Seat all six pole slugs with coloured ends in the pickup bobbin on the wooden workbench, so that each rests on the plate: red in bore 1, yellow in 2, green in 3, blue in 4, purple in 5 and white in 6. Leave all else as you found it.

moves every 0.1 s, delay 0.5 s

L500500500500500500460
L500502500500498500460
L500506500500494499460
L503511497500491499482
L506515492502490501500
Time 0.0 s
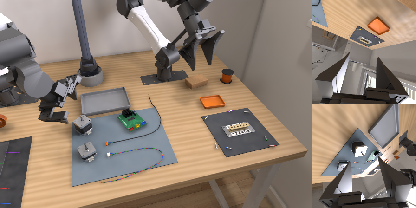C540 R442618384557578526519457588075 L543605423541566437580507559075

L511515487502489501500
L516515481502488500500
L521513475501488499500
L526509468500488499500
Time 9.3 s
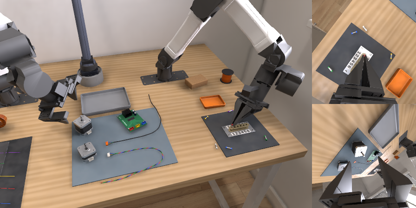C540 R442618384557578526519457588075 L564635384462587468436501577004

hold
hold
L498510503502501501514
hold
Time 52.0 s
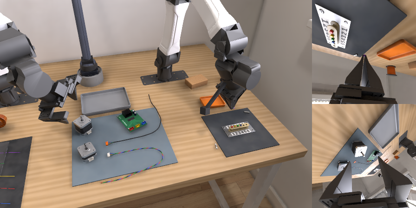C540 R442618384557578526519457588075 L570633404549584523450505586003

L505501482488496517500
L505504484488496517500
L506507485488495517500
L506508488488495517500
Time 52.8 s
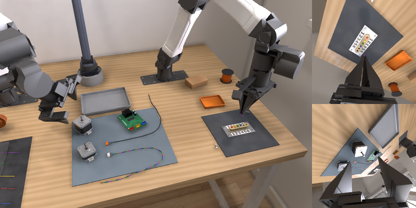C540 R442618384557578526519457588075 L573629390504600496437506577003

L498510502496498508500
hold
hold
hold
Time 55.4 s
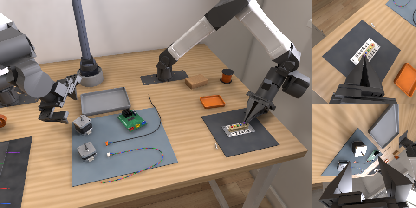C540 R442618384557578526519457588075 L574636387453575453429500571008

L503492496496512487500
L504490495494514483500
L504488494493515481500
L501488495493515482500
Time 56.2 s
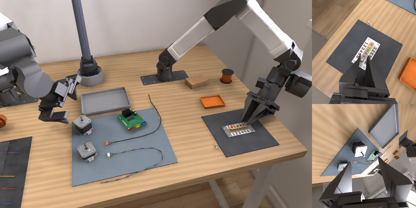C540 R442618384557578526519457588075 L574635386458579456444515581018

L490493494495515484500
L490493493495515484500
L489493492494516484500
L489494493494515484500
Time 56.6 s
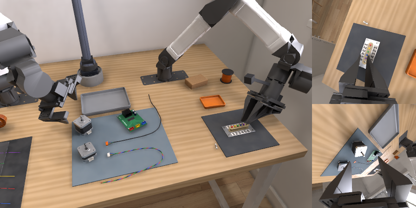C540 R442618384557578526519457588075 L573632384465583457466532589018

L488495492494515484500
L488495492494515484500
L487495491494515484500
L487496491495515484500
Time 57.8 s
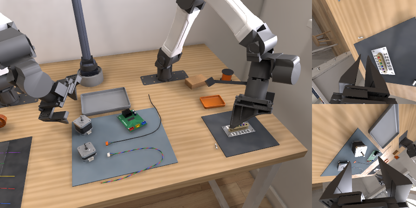C540 R442618384557578526519457588075 L559629374490586450544549575018

L489501493493515484500
L490501494493515484500
L492502495494514484500
L493502496494514484500
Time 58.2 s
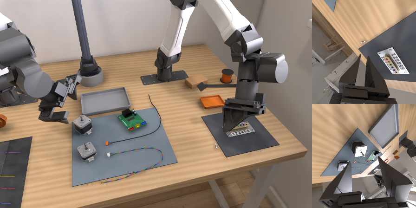C540 R442618384557578526519457588075 L554630371496584445567543561018

L493503497494515484500
L495503498494515484500
L496503498494515484500
L496503499493515485500
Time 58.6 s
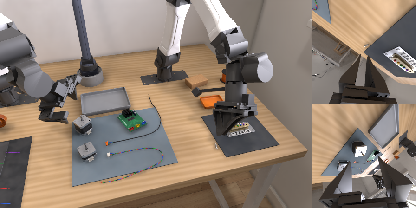C540 R442618384557578526519457588075 L550631368501579439584532543018

L496503499493515486500
L497503500494513488500
L497502499495510490500
L497500499497508493500
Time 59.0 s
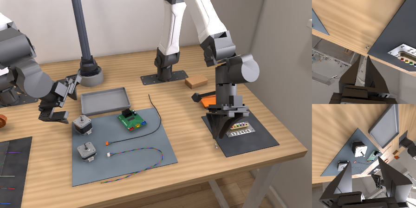C540 R442618384557578526519457588075 L549633367503575434595519526018

L497499499498505496500
L498498500498503498500
hold
hold
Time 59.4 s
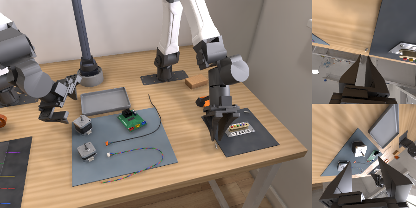C540 R442618384557578526519457588075 L548635367503569428600503507018

hold
hold
L498505500499501500500
L498512501500501500500
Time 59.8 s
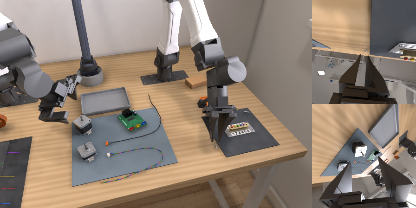C540 R442618384557578526519457588075 L548636367503568427600499502018

L497514501
L498513501
L498511502
L498510502
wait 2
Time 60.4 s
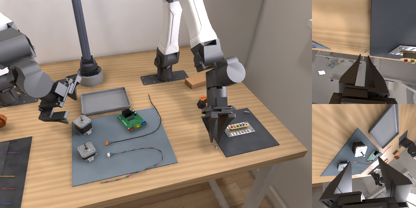C540 R442618384557578526519457588075 L548638367503568426600499502018

hold
hold
hold
L498507501501500501482
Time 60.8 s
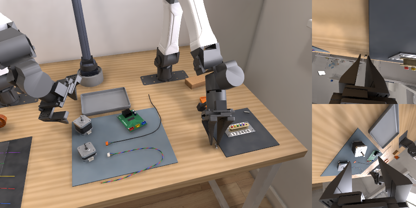C540 R442618384557578526519457588075 L548640368503567426600498503018

hold
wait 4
L498498500502496503500
L498491497502490506500
L500487497503486509500
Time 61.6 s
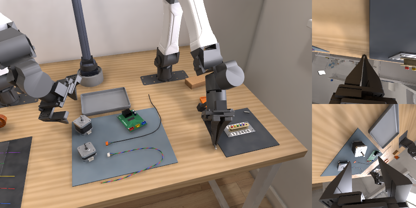C540 R442618384557578526519457588075 L548640367503567426600499503003

L502485497502484510500
L506486498502483511500
L507490501503483511500
L509491503504483511500
L511492504505482511500
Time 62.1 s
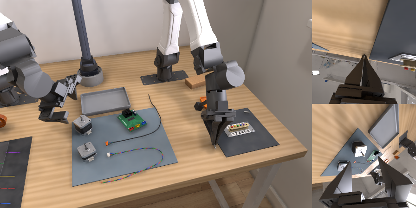C540 R442618384557578526519457588075 L547639368505570429599504511003

L512493505505482512500
L512494507505482512500
L511495508505483512500
L511495508504483513500
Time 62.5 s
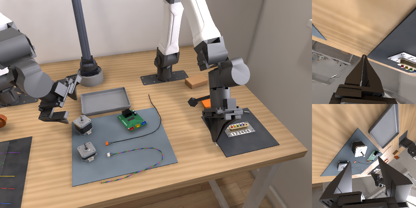C540 R442618384557578526519457588075 L548636368509575434593518533003

L513495508504483513500
L514495509504483513500
L514496509504483512500
L515496509505483512500
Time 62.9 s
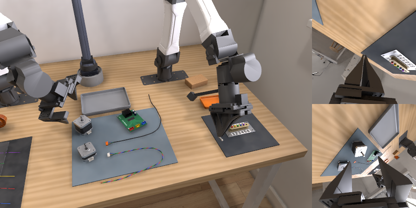C540 R442618384557578526519457588075 L552633371511580441579529554003

L515497509505483513500
L516497509504483513500
L515499510504483512500
L515499510504484512500
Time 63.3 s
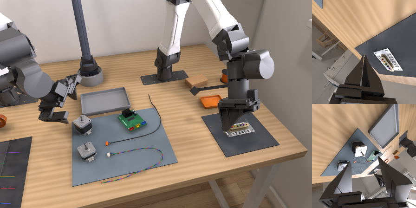C540 R442618384557578526519457588075 L557631374510585448559537572003

L515500510504484513500
L515500509504483513500
L514501509504483513500
L514501508504483512500
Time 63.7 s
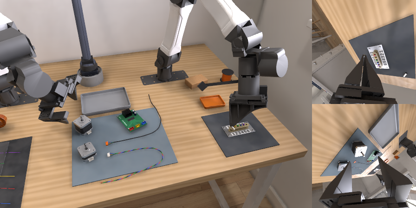C540 R442618384557578526519457588075 L563630379508590457532539586003

L513502508504483512500
L512502507504483513500
L511503506504483513500
L511504505504483513500
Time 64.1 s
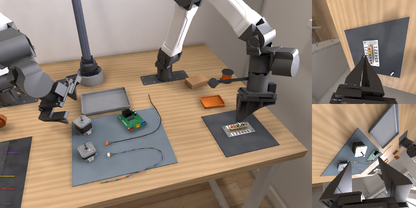C540 R442618384557578526519457588075 L569630383502593463507537593003

L509504504504483513500
L508505503504483512500
L506505502504483512500
L505505502504483513500
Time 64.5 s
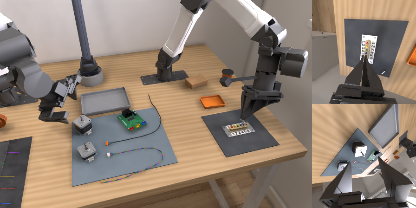C540 R442618384557578526519457588075 L573630386496595468483531594003

L504506501504482513500
L503506499504483512500
L502505499504485511500
L502504499503487510500
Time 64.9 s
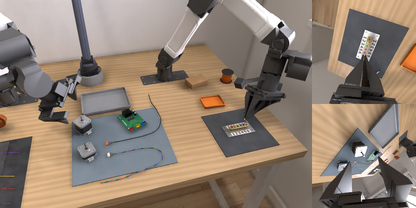C540 R442618384557578526519457588075 L576632388487595472456520588003

L502505499502490507500
L502505499502493505500
hold
hold
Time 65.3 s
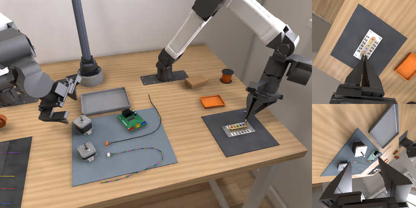C540 R442618384557578526519457588075 L577634388479594474438508578003

hold
hold
hold
L500508500
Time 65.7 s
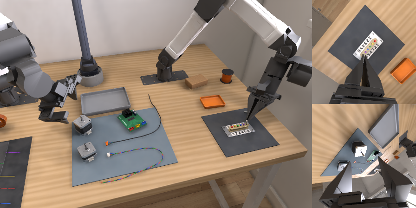C540 R442618384557578526519457588075 L577634388475593474429501570003

L499510499501500501500
L497509498
L496508497500500501500
L497510499497500505500
L498513502494500510500
L498515504492501513500
L499516505492501513500
L500517506492501513500
L501518506492502512500
L500517505496502508500
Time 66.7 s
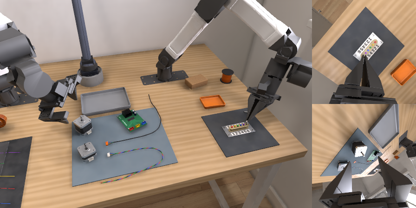C540 R442618384557578526519457588075 L577634387472591470429501570003

L499516504500501503500
L499514504
hold
hold
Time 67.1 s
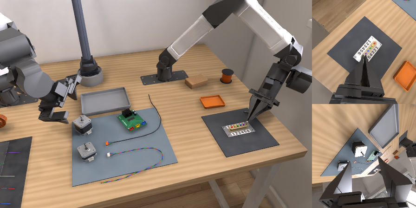C540 R442618384557578526519457588075 L577635387457579456429500570003

L499513504503501500515
hold
hold
hold
L497501503503501499500
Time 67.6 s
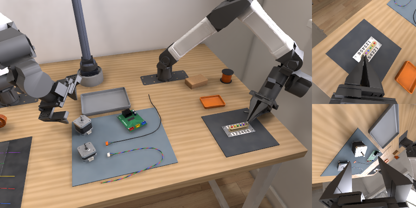C540 R442618384557578526519457588075 L577636387453575453429500571003

L493487504504501498500
L488472509506500495500
L485461515507500491500
L483459521508500490500
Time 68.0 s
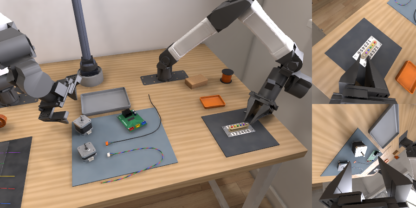C540 R442618384557578526519457588075 L577637388453575453429500571018

L483463526509500490500
L482471527508499493500
L483478523507499495500
L488486517505499497500
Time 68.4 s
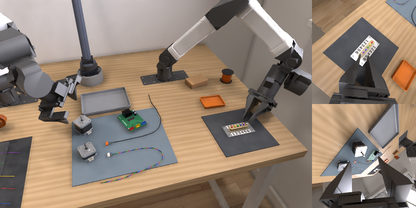C540 R442618384557578526519457588075 L574631390456579458429498571018

L495492509
hold
hold
hold
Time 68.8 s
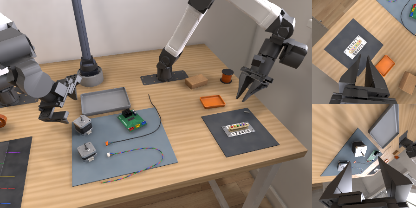C540 R442618384557578526519457588075 L569619398465587465429500571018

hold
hold
hold
hold
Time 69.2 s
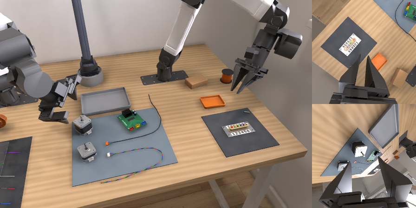C540 R442618384557578526519457588075 L566616402467589468429499571018

hold
hold
hold
hold
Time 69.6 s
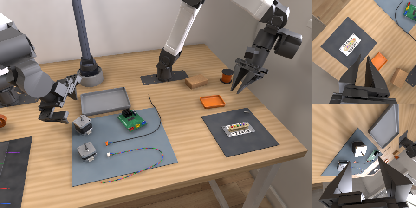C540 R442618384557578526519457588075 L566616402467589468429499571018

hold
hold
hold
hold
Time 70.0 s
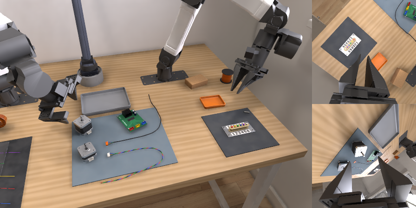C540 R442618384557578526519457588075 L566616402467589468429499571018

done
